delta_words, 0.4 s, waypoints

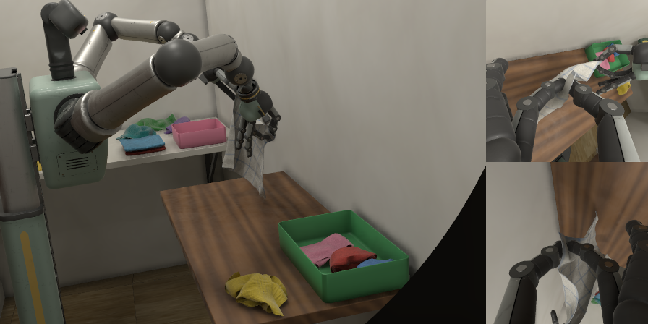R 30 441 1808, 27 85 45, -88 41 -25, 0, tips 0 -9 146, 23 78 145, 0 8 148, -23 89 140. L -43 349 1994, 63 61 -48, -23 -45 -86, 0, tips 0 7 145, 23 -78 145, 0 -7 149, -23 -88 141. Base. Camera 686, -3 27 96, 100 9 0

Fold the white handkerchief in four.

R right 3 up 20 near 9 tipnear 7 cw 4 tipright 4t500510496i500500500m500484493r500501499 L right 4 down 15 away 3 tipaway 5 cw 11 tipright 10t500491496i500499500m500518491r500499500 B500500500
